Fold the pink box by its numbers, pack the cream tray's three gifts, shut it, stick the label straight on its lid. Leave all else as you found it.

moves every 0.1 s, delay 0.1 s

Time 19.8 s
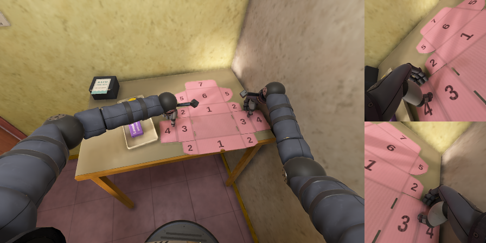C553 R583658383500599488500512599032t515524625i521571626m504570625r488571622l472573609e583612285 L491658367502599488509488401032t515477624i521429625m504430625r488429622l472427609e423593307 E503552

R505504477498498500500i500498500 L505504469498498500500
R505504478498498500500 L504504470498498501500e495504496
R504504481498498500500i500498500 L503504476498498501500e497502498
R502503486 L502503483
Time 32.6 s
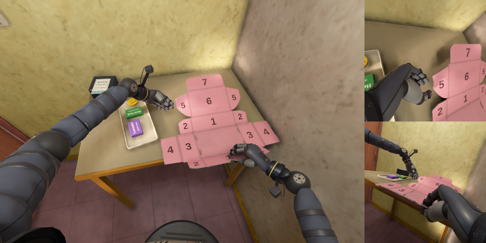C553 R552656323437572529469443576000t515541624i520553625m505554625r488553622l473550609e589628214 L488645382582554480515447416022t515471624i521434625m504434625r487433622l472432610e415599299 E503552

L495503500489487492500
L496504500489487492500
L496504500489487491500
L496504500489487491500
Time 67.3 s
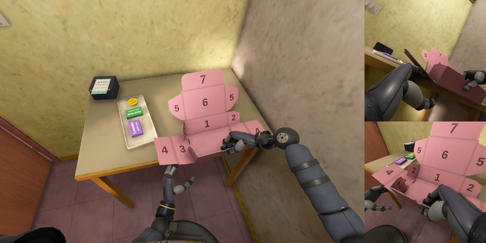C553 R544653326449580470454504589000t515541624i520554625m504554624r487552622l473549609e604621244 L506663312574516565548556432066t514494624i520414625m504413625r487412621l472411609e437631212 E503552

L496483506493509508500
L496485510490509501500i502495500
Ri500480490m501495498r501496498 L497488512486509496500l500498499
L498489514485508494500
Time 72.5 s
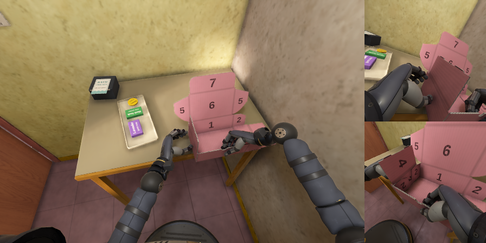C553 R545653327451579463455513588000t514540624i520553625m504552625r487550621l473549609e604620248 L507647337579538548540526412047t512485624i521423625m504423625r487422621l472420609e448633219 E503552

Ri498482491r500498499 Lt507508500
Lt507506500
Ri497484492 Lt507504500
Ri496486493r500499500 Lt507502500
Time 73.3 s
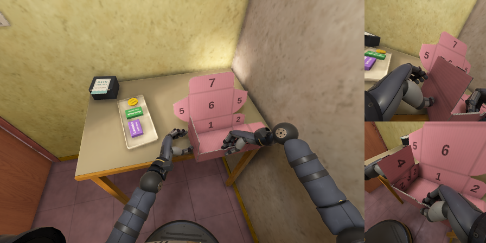C553 R546653327452579463455513588000t515540624i523554625m504553625r487550622l473549609e604620248 L507647336579538549539531413047t514485624i521423625m504423625r487422621l472420609e447633219 E503552

L510499491510501506500t507505501
Ri496484492 L509499491510502506500t508509502
Rt503533483i495485493m500498498r500497499 L509500492510502507500t509512502
Ri498483492m500498499r501496498 L509500494510504507500t510513502
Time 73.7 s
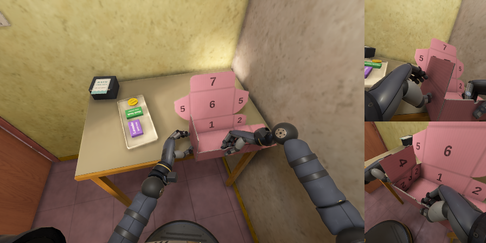C553 R545653327451579463455513588000t513540624i519553625m504552624r488549621l473549609e604620248 L509646333576538552532548418040t512478623i521423625m504423625r487422621l472420609e445633218 E503552

Rt506532484i500480490r501495498 L509499495510507508500t511514501
L509498497509510509500t512515501
L509497498508512511500t512515501
Rt507535482i498483492m501493496r500497499 L511498498508513511500
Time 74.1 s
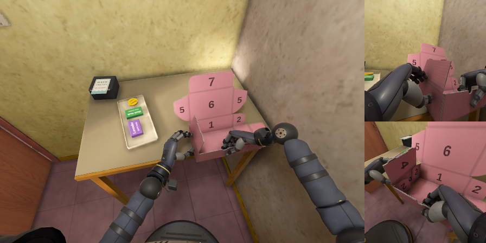C553 R545653326451579463455513588000t513539624i522552625m504552624r488548621l473549609e604620248 L510645332577542549515563423046t514483624i520422625m504423625r487422621l472420609e432633225 E503552

L511498497509513511500i501502500
L511498497509513511500t510506500
L511498497508513511500t508502500i501503500
L510500497508513512500t508498500m501500501
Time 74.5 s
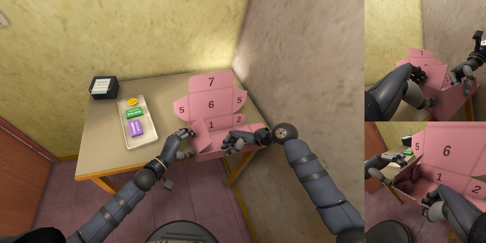C553 R545653326451579463455513588000t513539624i523552625m504551624r487548621l473549609e604620248 L513643331577549540489573432056t517493625i521423625m503422625r487422621l472420609e418631239 E503552

L509500496508513512500t507496500i499500500
L509500496508513511500t506494500i499499500m502501501
L509501496507514511500t505492500
L509501496507514511500t505491500
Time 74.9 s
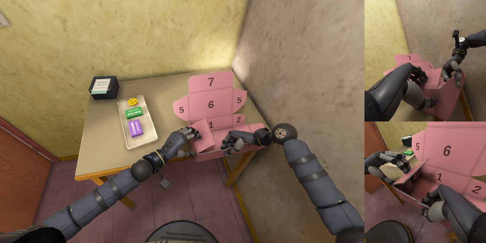C553 R545653326451579463455513588000t514539624i523552625m504551624r487548621l473549609e604620248 L515642329575558533464577447056t518493625i521423625m504421625r487422621l472420609e407624255 E503552

L508501496507513511500t504489500m501503500
L507500496506510509500t504488500
Rr501496498 L505500497505508507500t503487500m500504500
Lt503487499
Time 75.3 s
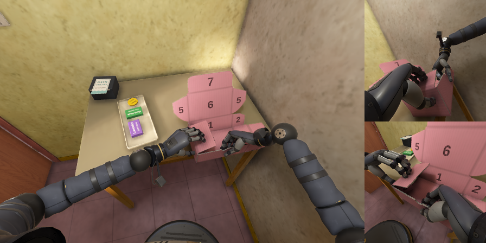C553 R545653326451579463455513588000t514539624i523552625m504551624r487548621l473549609e604620248 L517642328570566527445574462054t517490625i521423625m505421625r487422621l472420609e401615269 E503552

L504501499501502501500t503486499m500504500
Lt502485499
L504500499t502485499m500505500
Lt502484499
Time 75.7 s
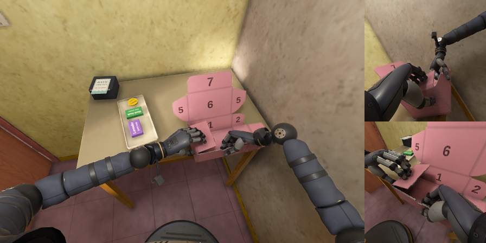C553 R544653326451579463455513588000t514539624i523552625m504551624r487548621l473549609e604620248 L517643327569567526442574465051t517488625i521423625m504421626r487422621l472420609e401614270 E503552

Lt502483498
Lt502483498m501505499
L503500501498498497500t502487499i500496500m501501499r500496500l500496500
L501500503495493493500
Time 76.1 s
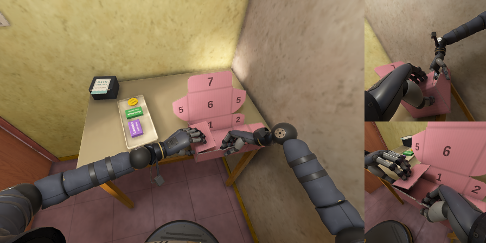C553 R544653326451579463455513588000t514539624i523553625m504551624r487548621l473549609e604620248 L517643327569567526442573465050t516487625i521423625m504421626r487422621l472420609e401615270 E503552

L499500504492489489500t502488499m500500499
L498500505491488488500
L497500506491487488500
L497500506491487488500t505489499
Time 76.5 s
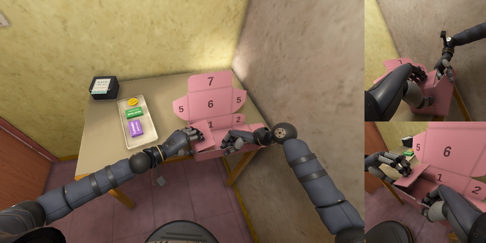C553 R544653327451579463455513588000t514539624i523553625m504551624r487548621l473549609e604620248 L516643328574561529456575451053t513487624i521419625m505419625r487419621l472416609e404621260 E503552

L496501505491487488500t506489499m499501500
Rt504534482i496481491r501497499 L496501505491487487500t507489499
L496501505491486487500
L495502505491486488500t508490499
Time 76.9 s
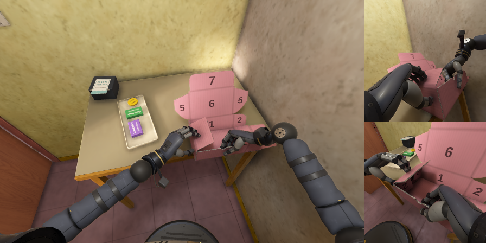C553 R544652327451579464455512588000t515539624i523553625m504551624r488548621l473549609e604620248 L513643331578552535482573434052t512486624i521419625m504419625r487418621l472416609e416630241 E503552

L495503505491487488500m499501500
L495502505491487488500t508492499
L496502504491487488500t507493499m500499500
L496502504491487488500t507495500
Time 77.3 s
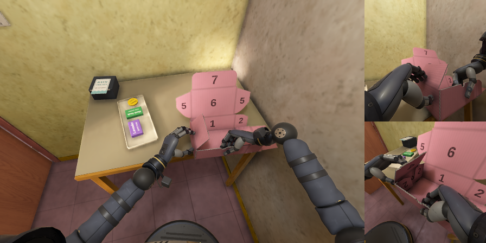C553 R544652327450579464455512588000t515540624i523554625m504551624r488547621l473549609e604620248 L510643332579545542503566425049t515484624i521419625m503420625r487418621l472416609e424633232 E503552

L495503505490487488500t507501501i500495500m501494500r500495500l500495500
L493504506488489489500t506506501i500492500m500492500r500492500l500494500
R497502498499498500500 L492505506486492490500t506507501m500494500
Rt502534482i497480490r500498499 L491505507485494490500t505507500r500497500l500498500
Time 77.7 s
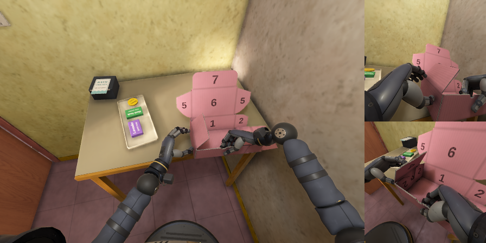C553 R544652327450579464455512589000t515540624i523554625m504551624r488547621l473549609e604621248 L507644334578539548525551418058t517487624i521414625m504414625r487414622l472411609e437634222 E503552

L491506508484495490500t504505500
L490506509484495491500t502504500
L491506511485498492500t500502500
R499500500 L491506519488504494500t499501500
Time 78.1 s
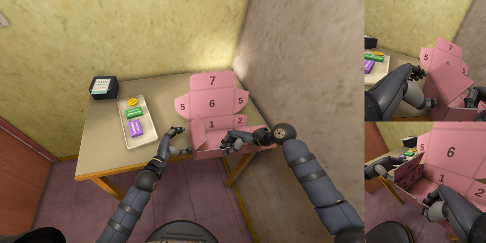C553 R543653326450579463454512588000t514540624i520554625m504552624r488548621l473549609e604621248 L503647338581538544538524411069t520496625i521411625m504412625r487411622l472410609e440634223 E503552

L490506527492510496500t498500500
L491505533494515498500t498499500
L494503532496517499500t498499500
L498502525497517500500t498499500
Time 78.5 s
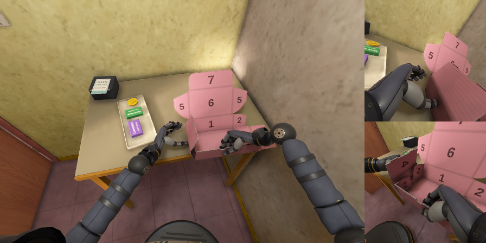C553 R543652326450579463454512588000t514540624i520554625m504552624r488548621l473549609e604621248 L501649347588537528526512404070t517496625i521411625m504412625r487411622l472410609e423632242 E503552

L502502517497516501500
L504501510498515502500t499499500
Rt502533483i500479490r501498499 L506500505499514503500i500502500m500502500r500502500l500501500
L506499498499511503500t500496500i500505500m500505500r500505500l500504500
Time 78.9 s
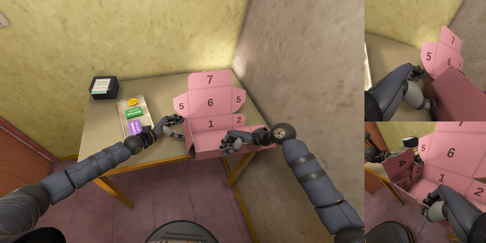C553 R543653326450579463454512588000t514540624i520554625m504552624r488548621l473549609e604621248 L502650354592539503500508400070t515496625i521411625m504412625r487411622l472410609e401608280 E503552

L508497490499508502500m500505500r500505500l500503500
L511496483500505500500t501496500i500504500m500504500r500504500l500500499
L513494479500503500500t501496500l499497498
L513496479500502500500t502491500i500506500m500502500r500505500l499502498
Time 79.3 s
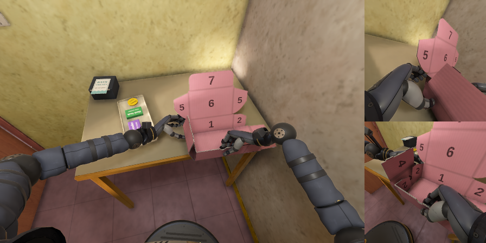C553 R544653326451579463454513588000t513540624i519554625m504552624r488548621l473549609e604621248 L505648350591541494490508401060t514491624i521415625m504417625r487416622l474418611e399605283 E503552

L513498483t502479498i500512499m500505499
L514501488t502476496i500514499m500507499
L515503491500500500500t502488498i500507500m500506499
L516504491t503495499i501509500m500510499r500506500l500505500
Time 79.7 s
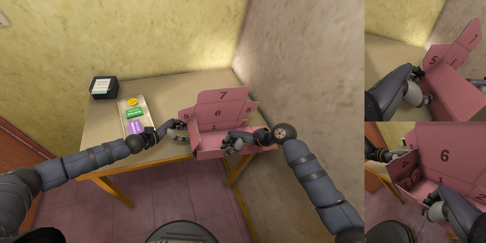C553 R545653326451579463454513588000t512539624i519553625m504550623r488547621l473549609e604620248 L507647346591541494490508401043t512476623i520420625m504416625r487421622l473420609e401610277 E503552

Rt504535482m501496498r499500500 L517505491t503502500i501507500m500509499
Rt508536481i500483491m501495497r500498499 L516506491499501500500t503505501i501505500m500508499
L515506491t503506501i501504500
Lt503506502i500503501
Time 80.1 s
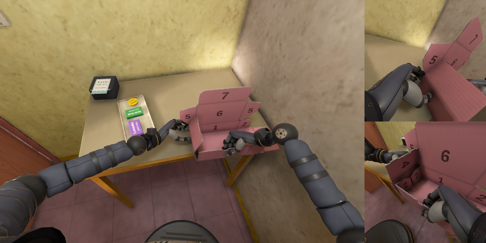C553 R545653326451579463455513588000t512537624i520551625m505549623r488546620l473549609e605620248 L509648346591541496492509401044t512477623i521420625m504416626r487426622l473425609e403613275 E503552

Lt504507502i500502501m500506500
Ri496485493m500497499
Lt504505501
hold
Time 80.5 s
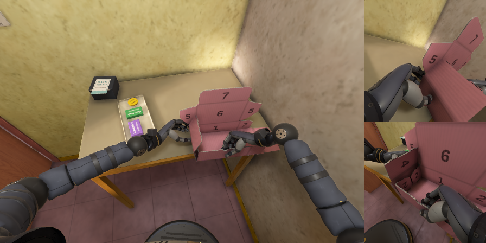C553 R545653326452579463455513588000t514537624i522551624m505548622r488545620l473549609e605620248 L509648346591541497492509401049t511482624i521420625m504416626r487426622l473425609e403614274 E503552

L509505494498501500500t504504500i500501500m500505499r500498500l500498501
L503504497498500500500t504507500i500497500m500501499r500492500l500492501
L498504499498499500500t504510500i500493500m500497499r500486500l500486500
L493503502498498500500t504509501i500493501m500497500r500487500l501491499
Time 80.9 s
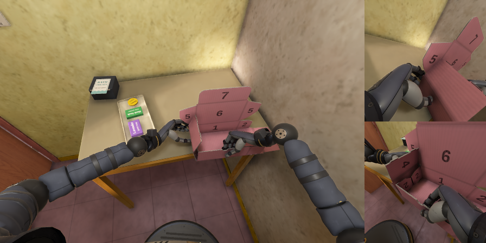C553 R544653326451579463454513588000t512537624i517551624m505550623r488545620l473549609e604620248 L508648346591541498494509401057t512488624i521417625m504414626r487421622l472418610e402614273 E503552

Rt507536482i503483492m500495497 L489501505499498500500t503507501i500495501m500498500
L488499507500497500500t502503500i500499500m500500499r500499500l500498500
L490500511500496500500t502508500i500493500m500494500r500494500l500494498
Rt506534483i502481491m500493497r501497499 L493502513500496499500t502508499i500494500l500494498
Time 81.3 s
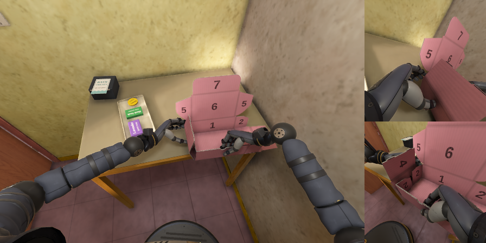C553 R543652326450579463454512588000t513539624i518553625m505551623r488546620l473549609e604621248 L504648348591540501498508400071t515497625i521411625m504412625r487411622l473411609e402614271 E503552

L494503516501496498500t501507499i500497500l500495498
L495503516
L502502514500501500500t500501500
L505501511500505501500t500498501
